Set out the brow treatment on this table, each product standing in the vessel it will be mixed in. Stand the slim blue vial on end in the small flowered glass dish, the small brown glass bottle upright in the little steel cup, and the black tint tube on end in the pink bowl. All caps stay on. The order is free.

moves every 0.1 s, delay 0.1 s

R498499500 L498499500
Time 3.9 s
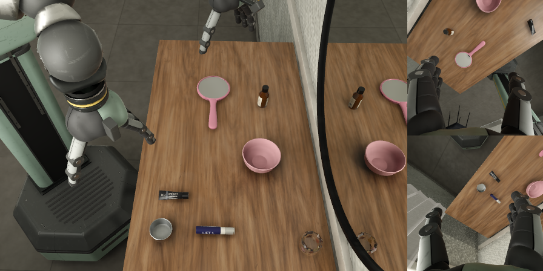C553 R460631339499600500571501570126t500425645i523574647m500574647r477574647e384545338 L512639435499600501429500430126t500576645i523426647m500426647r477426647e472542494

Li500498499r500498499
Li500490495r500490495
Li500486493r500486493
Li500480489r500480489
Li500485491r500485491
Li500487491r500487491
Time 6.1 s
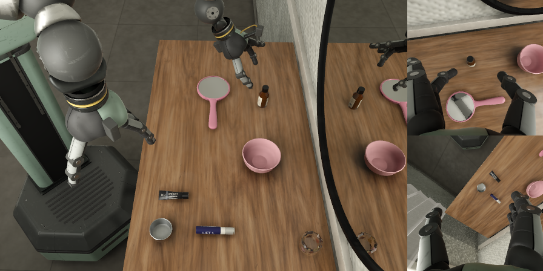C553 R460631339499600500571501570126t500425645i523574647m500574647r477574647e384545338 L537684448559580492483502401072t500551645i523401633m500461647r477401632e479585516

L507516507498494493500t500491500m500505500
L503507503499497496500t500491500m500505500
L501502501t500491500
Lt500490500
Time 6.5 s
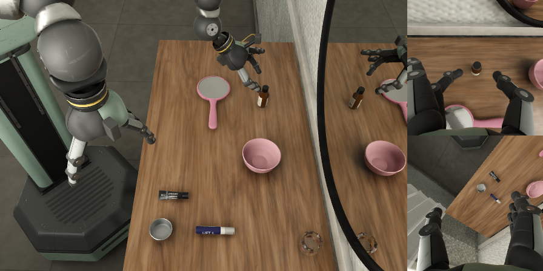C553 R460631339499600500571501570126t500425645i523574647m500574647r477574647e384545338 L540690450567574494491500400054t500541645i523401633m500470647r477401632e479592518

Lt500499499m500503499
Lt500488498i500498498m500520494r500498498
Lt500498500i500496497m500499500r500496497
Lt500495500m500495501
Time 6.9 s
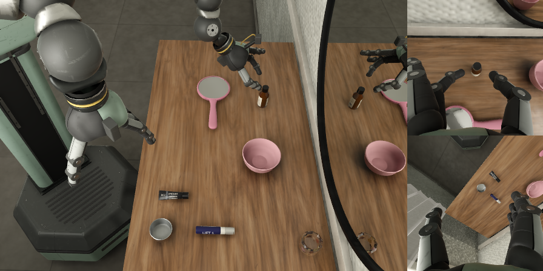C553 R460631339499600500571501570126t500425645i523574647m500574647r477574647e384545338 L540691450567574494491500400042t500535645i523401633m500476646r477401633e479592517

L497497501
hold
hold
hold
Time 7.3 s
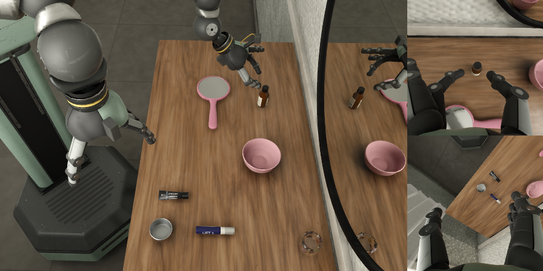C553 R460631339499600500571501570126t500425645i523574647m500574647r477574647e384545338 L540690450567574494491500400042t500531645i523398629m500471647r477398629e479590517

L500500500
L501503499
L503507499
L505510499
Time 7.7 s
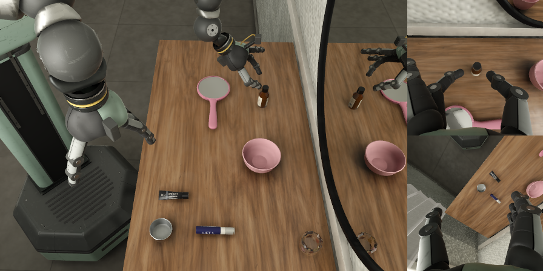C553 R460631339499600500571501570126t500425645i523574647m500574647r477574647e384545338 L541691450567574494491500400042t500531645i523398629m500471647r477398629e479594518

L507512499
L507512498
L506511498
L505508499
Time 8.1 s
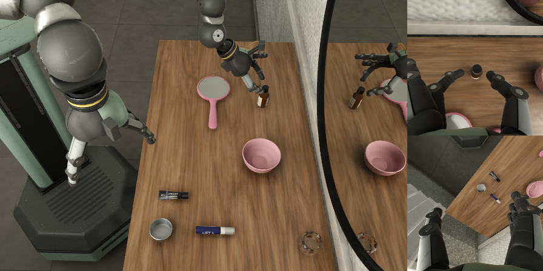C553 R460631339499600500571501570126t500425645i523574647m500574647r477574647e384545338 L544697449567574494491500400042t500531645i523398629m500471647r477398629e477606520

L503504500
hold
L499499500
hold
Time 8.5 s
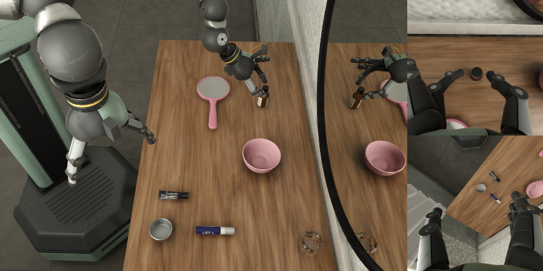C553 R460631339499600500571501570126t500425645i523574647m500574647r477574647e384545338 L546699449567574494491500400042t500531645i523398629m500471647r477398629e476608520

hold
L499499500t500499500m500502500
L499500500t500496500m500505500
hold
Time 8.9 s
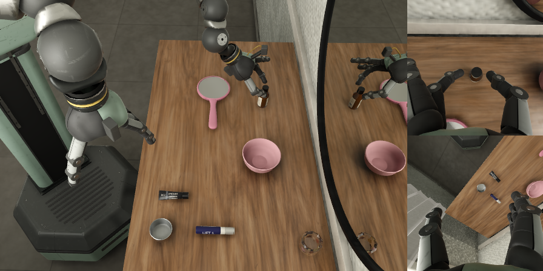C553 R460631339499600500571501570126t500425645i523574647m500574647r477574647e384545338 L546699449567574494491500400041t500530645i523398629m500472647r477398629e476609520

Lt500496500m500505500
Lt500496500m500505500
Lt500496500m500505500
Lt500496500m500505500
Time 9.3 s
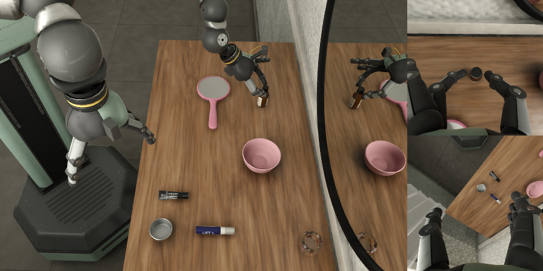C553 R460631339499600500571501570126t500425645i523574647m500574647r477574647e384545338 L546699449567574494491500400030t500526644i523398629m500478647r477398629e476609520

Lt500496500m500505500
Lt500496500m500505500
Lt500496500m500505500
L499497501t500496500m500505500
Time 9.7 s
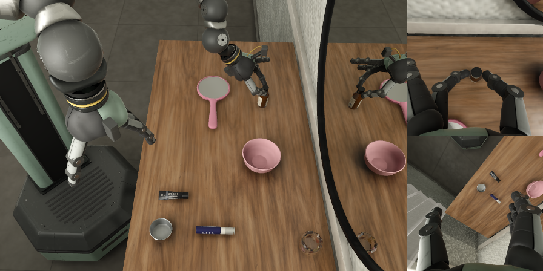C553 R460631339499600500571501570126t500425645i523574647m500574647r477574647e384545338 L546699449567574494491500400020t500522644i523398629m500483647r477398629e476609520

L499494501t500496500m500505500
L499490500t500499500m500503499
L498486499t500496498i500503502m500509496r500503503
L499483500t500492497i500506505m500514494r500506505
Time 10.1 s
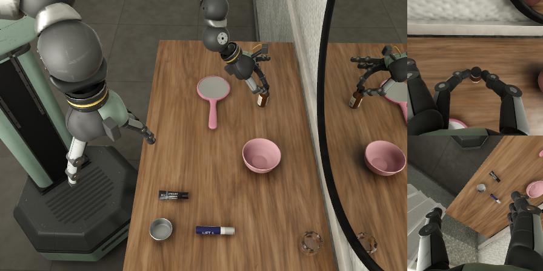C553 R460631339499600500571501570126t500425645i523574647m500574647r477574647e384545338 L546697449567574494491500400017t500520645i523398629m500485647r477398629e477605520

L499482500t500491497i500506505m500514494r500506505
L499485500t500490497i500506505m500514494r500506505
L499489500t500489496i500506505m500515494r500506505
L499494501i500507505r500506505
